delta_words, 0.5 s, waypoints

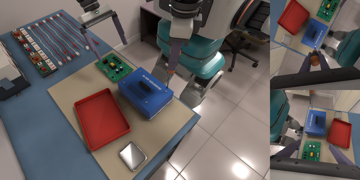R -121 442 526, 33 87 -37, -74 0 -67, 128. L 104 364 358, -1 100 -1, 23 1 97, 29. Base. Camera 614, -4 82 57, 100 5 0

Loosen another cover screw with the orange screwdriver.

R right 0 L down 1 tipnear 1 cw 59 close 29 B500500500
